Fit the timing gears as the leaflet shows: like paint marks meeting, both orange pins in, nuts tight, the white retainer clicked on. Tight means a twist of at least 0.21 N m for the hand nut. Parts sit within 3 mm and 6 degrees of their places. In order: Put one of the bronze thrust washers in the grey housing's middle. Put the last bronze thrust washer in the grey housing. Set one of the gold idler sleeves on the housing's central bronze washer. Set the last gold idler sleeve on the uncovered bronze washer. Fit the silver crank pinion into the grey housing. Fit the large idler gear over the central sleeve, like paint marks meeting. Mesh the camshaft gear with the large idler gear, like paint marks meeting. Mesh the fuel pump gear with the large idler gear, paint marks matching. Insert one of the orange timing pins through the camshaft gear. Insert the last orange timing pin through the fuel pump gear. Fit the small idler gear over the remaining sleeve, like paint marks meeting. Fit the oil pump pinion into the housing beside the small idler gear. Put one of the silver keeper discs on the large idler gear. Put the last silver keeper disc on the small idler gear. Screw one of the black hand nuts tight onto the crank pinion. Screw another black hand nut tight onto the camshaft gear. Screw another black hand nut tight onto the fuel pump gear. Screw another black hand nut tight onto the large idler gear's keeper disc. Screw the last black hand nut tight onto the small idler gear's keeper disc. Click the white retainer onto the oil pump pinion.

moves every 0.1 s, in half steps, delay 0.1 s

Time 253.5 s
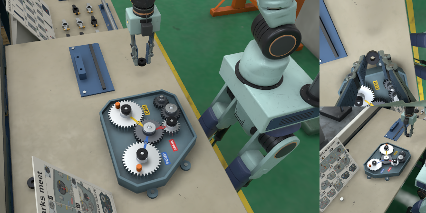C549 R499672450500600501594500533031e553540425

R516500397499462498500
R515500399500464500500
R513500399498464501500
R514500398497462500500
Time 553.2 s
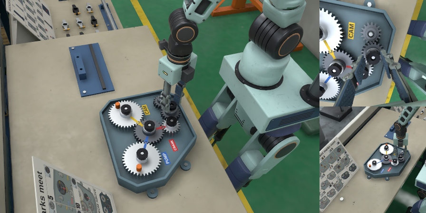C549 R523679410500600500572500570040e570535417

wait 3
R501500502500500500478
hold
R500500500
hold
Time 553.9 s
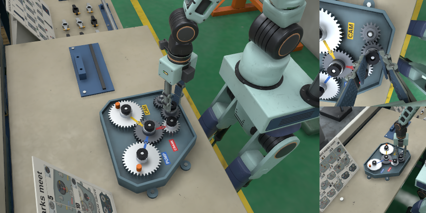C549 R524679410500600500572500570032e570535417

hold
hold
hold
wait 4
R500500500501500502515
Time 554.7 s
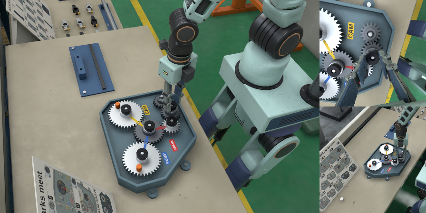C549 R524679410500600500572500570031e570535417

R499500498501500502509
R500500500
hold
hold
hold
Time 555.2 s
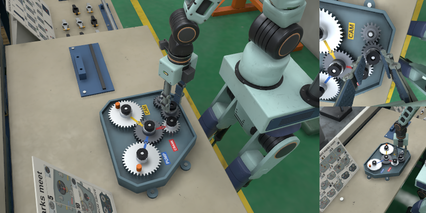C549 R524679410499600500572500570040e570535417

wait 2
R500500500499500498478
hold
R500500500500500500500
hold
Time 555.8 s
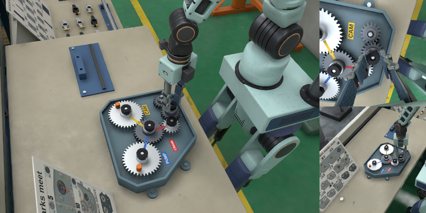C549 R524679410500600500572500570032e570535417

hold
hold
hold
hold
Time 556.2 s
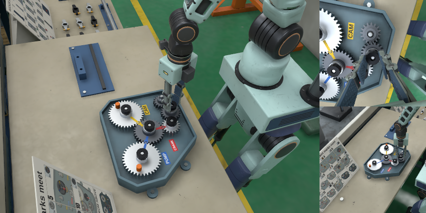C549 R524679410500600500572500570031e570535417

hold
hold
hold
R499500498500500500514
R499500498500500500509
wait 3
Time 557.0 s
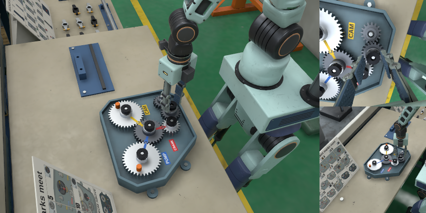C549 R523679410500600500572500570040e570535417

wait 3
R501500502500500500478
hold
R500500500
hold
hold
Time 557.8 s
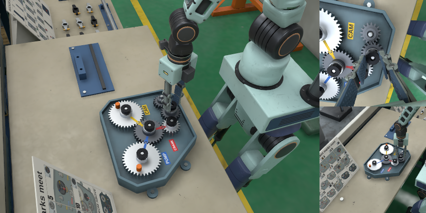C549 R524679410500600500572500570032e570535417

hold
hold
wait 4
R499500498500500500515
R499500498500500500509
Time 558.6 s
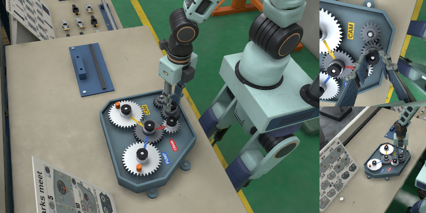C549 R524679410500600500572500570031e570535417

hold
hold
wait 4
R501500502500500500478
hold
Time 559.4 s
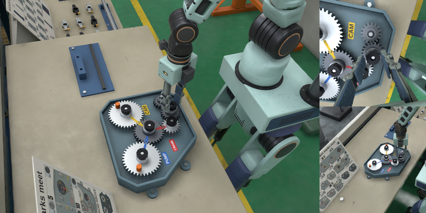C549 R523679410500600500572500570040e570535417

hold
hold
hold
hold
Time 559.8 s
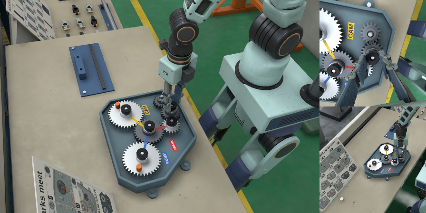C549 R524679410500600500572500570032e570535417

hold
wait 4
R499500498500500500515
R499500498500500500509
hold
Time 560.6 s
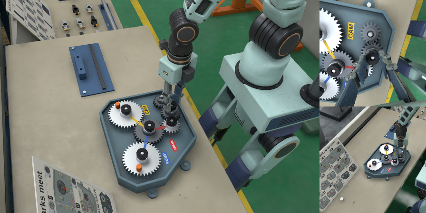C549 R524679410500600500572500570031e570535417

hold
hold
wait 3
R501500502500500500478
hold
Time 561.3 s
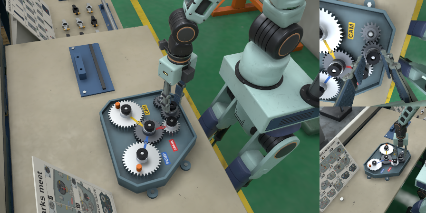C549 R524679410500600500572500570040e570535417

hold
hold
hold
hold
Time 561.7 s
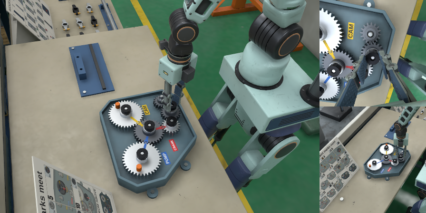C549 R524679410500600500572500570031e570535417

hold
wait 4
R499500498500502500515
R499500498500502500509
hold
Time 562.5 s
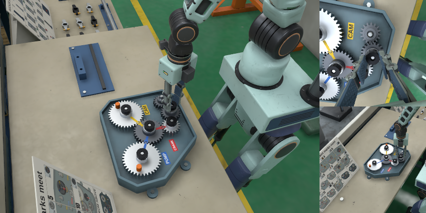C549 R524679410500600500572500569034e570535417

hold
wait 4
R501500502500500500478
hold
hold
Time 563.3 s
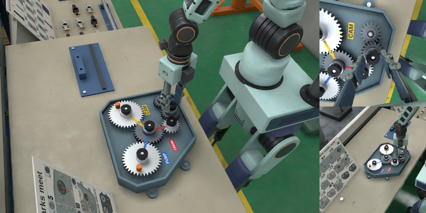C549 R524679410500600500572500569040e570535417

hold
hold
hold
hold
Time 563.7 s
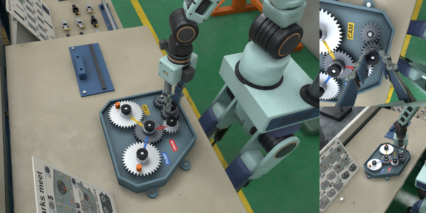C549 R524679410500600500572500569031e570535417

hold
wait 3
R499500498500500500514
R499500498500500500509
R500500500
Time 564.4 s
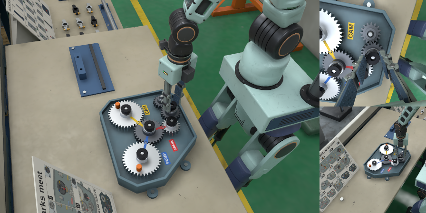C549 R524679410500600500572500569039e570535417

hold
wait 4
R500500500500500500478
hold
hold
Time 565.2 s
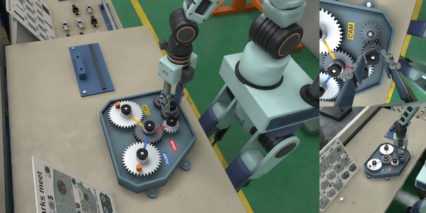C549 R524679410500600500572500569038e570535417

hold
hold
hold
hold
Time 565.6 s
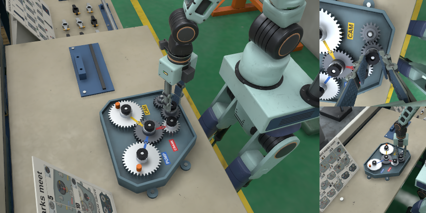C549 R524679410500600500572500569031e570535417

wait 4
R500500500500500500514
R500500500500500500509
hold
hold
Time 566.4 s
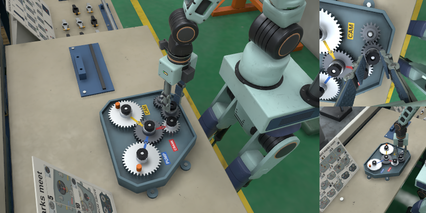C549 R524679410500600500572500569041e570535417

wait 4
R500500500500500500478
hold
hold
hold
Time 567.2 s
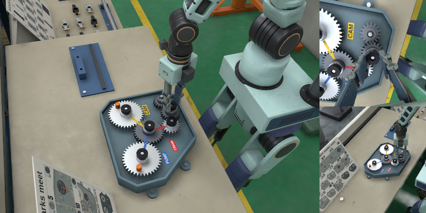C549 R524679410500600500572500569032e570535417

hold
hold
hold
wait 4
R500500500500500500514
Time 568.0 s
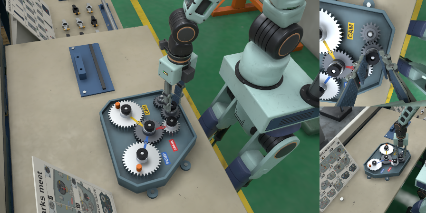C549 R524679410500600500572500569031e570535417

R500500500500500500509
hold
hold
hold
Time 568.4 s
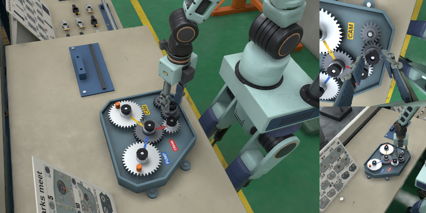C549 R524679410500600500572500570045e570535417

hold
hold
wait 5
R500500500500500500478
hold
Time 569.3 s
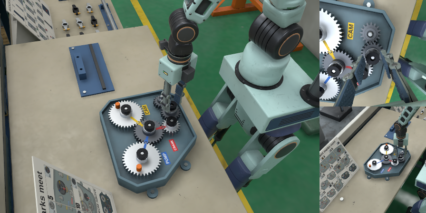C549 R524679410500600500572500569040e570535417

hold
hold
hold
hold
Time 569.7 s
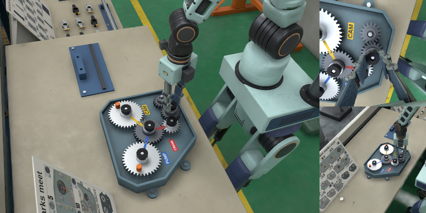C549 R524679410500600500572500570032e570535417

hold
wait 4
R500500500500500500515
R500500500500500500509
hold
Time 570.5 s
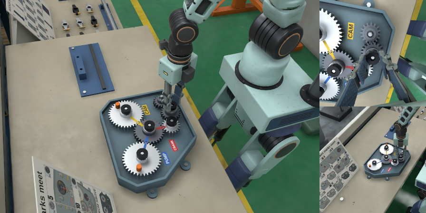C549 R524679410500600500572500570032e570535417

hold
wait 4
R500500500500500500478
hold
hold
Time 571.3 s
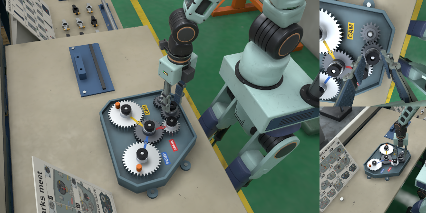C549 R524679410500600500572500570037e570535417

hold
hold
hold
hold
